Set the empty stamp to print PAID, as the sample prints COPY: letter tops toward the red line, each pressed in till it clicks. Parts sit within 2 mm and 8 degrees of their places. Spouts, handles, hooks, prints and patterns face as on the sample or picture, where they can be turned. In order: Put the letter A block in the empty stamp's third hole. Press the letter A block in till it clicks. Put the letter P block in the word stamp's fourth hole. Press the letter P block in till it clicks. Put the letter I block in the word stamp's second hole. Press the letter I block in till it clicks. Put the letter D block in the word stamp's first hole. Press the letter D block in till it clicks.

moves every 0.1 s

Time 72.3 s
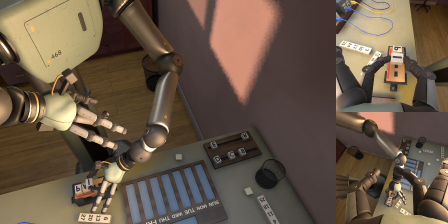C553 R456616340558566547563500423036t500462645i523603628m500516647r477603628e346592284 L430710327421554472469503595024t500534645i523397628m500492647r477397628e501651419

hold
L499499501
hold
hold
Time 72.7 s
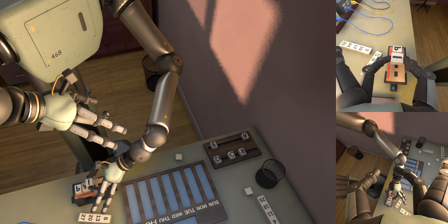C553 R456616340558566547563500423036t500462645i523603628m500516647r477603628e345592284 L430710327421554472469503595024t500534645i523397628m500492647r477397628e501651419

hold
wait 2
L500498502
L500498503
hold
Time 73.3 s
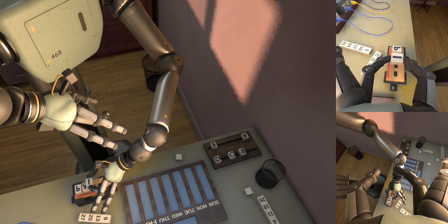C553 R456616340558566547563500423036t500462645i523603628m500516647r477603628e345592284 L430710328421554472469503595024t500534645i523397628m500492647r477397628e501651419

hold
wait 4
L501503502500500501500
L501507503
L501510503500500501500
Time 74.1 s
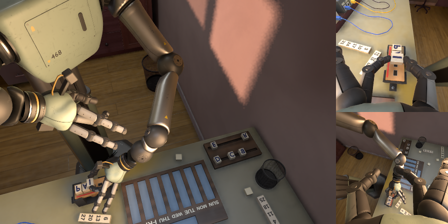C553 R456616340558566547563500423036t500462645i523603628m500516647r477603628e345592284 L430712328420554472468502595024t500534645i523397628m500492647r477397628e501652419

L501512503499500501500
L500511503
L500508502
L500505501
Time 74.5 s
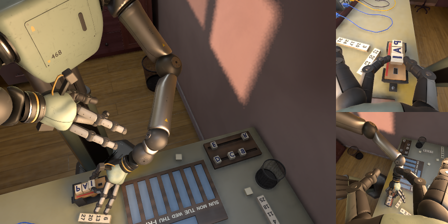C553 R456616340558566547563500423036t500462645i523603628m500516647r477603628e345592284 L430716328420553472469503595024t500534645i523397628m500492647r477397628e499653419

L500504501
L500504502
L500504502
hold
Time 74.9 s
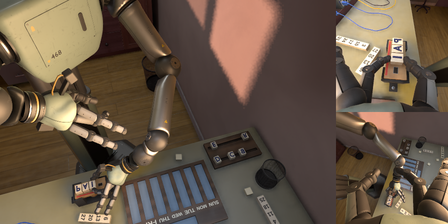C553 R456616340558566547563500423036t500462645i523603628m500516647r477603628e345592284 L430719328420553472468503595024t500534645i523397628m500492647r477397628e499653419

hold
hold
Lt500511500m500493500
Lt500517499m500494499
Lt500520498m500493499
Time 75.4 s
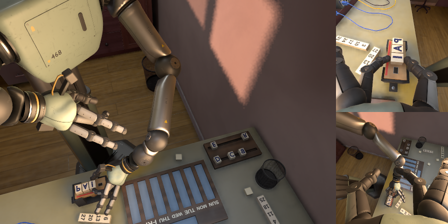C553 R456616340558566547563500423036t500462645i523603628m500516647r477603628e345592284 L430719328420553472468503595034t500540645i523397628m500488646r477397628e498653419

Lt500507499m500493500
Lt500496500m500497501
Lt500491501
Lt500492501
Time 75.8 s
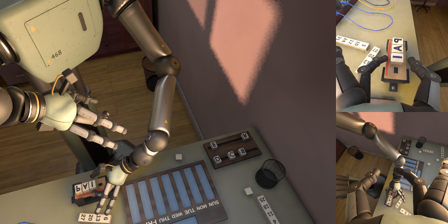C553 R456616340558566547563500423036t500462645i523603628m500516647r477603628e345592284 L431719328420553472468503595044t500545645i523397628m500483647r477397628e498653419

hold
Lt500497500
Lt500498500
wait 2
L500493501
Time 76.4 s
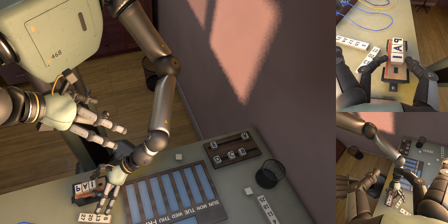C553 R456616340558566547563500423036t500462645i523603628m500516647r477603628e345592284 L430719328420553472468503595039t500540645i523397628m500483647r477397628e498653419

L500488500
L501486495
L502489489
L503495486
